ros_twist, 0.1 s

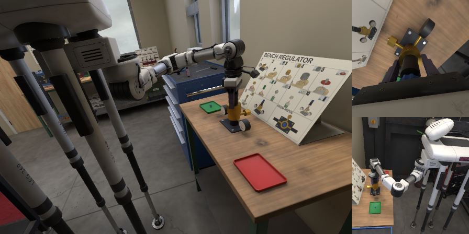R 659 -29 965, -1 0 -100, -70 -71 0, 57. Base. Camera 309 -633 1282, 12 88 -46, 96 -22 -17

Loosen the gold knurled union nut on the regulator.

twist: {linear: {x: 0.000, y: 0.000, z: 0.000}, angular: {x: 0.00, y: 0.00, z: 2.01}}
gripper: {position: 0.047}
cmd_vel: {linear: {x: 0.000, y: 0.000}, angular: {z: 0.00}}
